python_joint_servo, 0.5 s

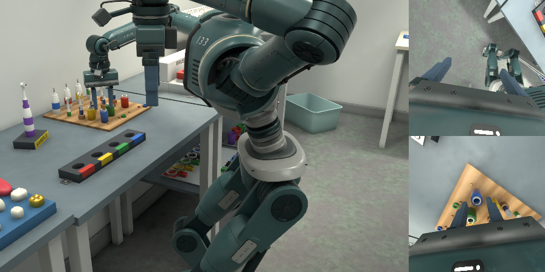R joints 101 63 -111 106 -89 78 -65, 438 -320 872, 0 -1 -100, 96 28 0, 41. L joints 31 122 4 126 136 -101 33, 233 345 1138, 0 0 -100, 0 -100 0, 110. Torso joints 346. Base. Camera 199 1117 1381, -7 -91 -40, -100 8 1
right.servo_j([1.759, 1.106, -1.938, 1.846, -1.547, 1.360, -1.137])
right.gripper.move(0.041)
left.servo_j([0.548, 2.126, 0.075, 2.200, 2.369, -1.771, 0.574])
left.gripper.move(0.110)
torso.move(0.346)
base.move(0.000, 0.000, 0.000)

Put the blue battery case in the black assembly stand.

right.servo_j([1.707, 1.095, -1.952, 1.835, -1.582, 1.307, -1.128])
